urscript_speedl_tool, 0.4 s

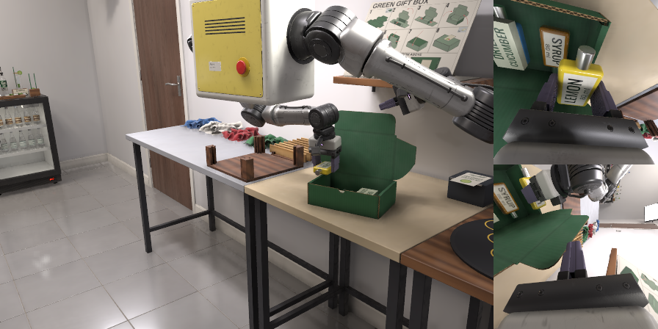R 425 223 1322, -74 41 54, -33 -91 24, 0. L 249 425 1358, 8 99 12, -80 -1 59, 55. Base. Camera 540, -1 29 96, 100 4 0

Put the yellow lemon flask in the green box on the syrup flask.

speedl(in_tool([0.000, 0.000, 0.000, 0.00, 0.00, 0.00]), a=5) # right
rq_move(255) # right
speedl(in_tool([0.015, -0.105, 0.117, 0.00, 0.00, 0.00]), a=5) # left
rq_move(123) # left
set_base([0.000, 0.000, 0.000])
